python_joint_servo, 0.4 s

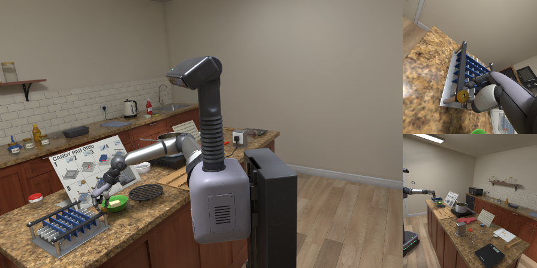R joints 144 82 29 102 -82 -44 -6, 494 -341 92, 0 0 -100, 94 34 0, 5, tips 4 26 105, 22 50 106, 5 37 60, -8 35 54. Torso joints 825. Base. Camera 132 734 657, -7 -96 -26, -99 9 -8
arm.servo_j([2.506, 1.437, 0.498, 1.780, -1.436, -0.765, -0.097])
arm.gripper.move(0.005)
arm.move_thumb(0.004, 0.026, 0.105)
arm.move_index(0.022, 0.050, 0.106)
arm.move_middle(0.005, 0.037, 0.060)
arm.move_ring(-0.008, 0.035, 0.054)
torso.move(0.825)
base.move(0.000, 0.000, 0.000)

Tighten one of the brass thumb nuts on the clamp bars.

arm.servo_j([2.509, 1.441, 0.497, 1.785, -1.442, -0.770, -0.092])
arm.gripper.move(0.000)
arm.move_thumb(0.017, 0.037, 0.101)
arm.move_index(0.016, 0.038, 0.101)
arm.move_ring(-0.008, 0.035, 0.053)
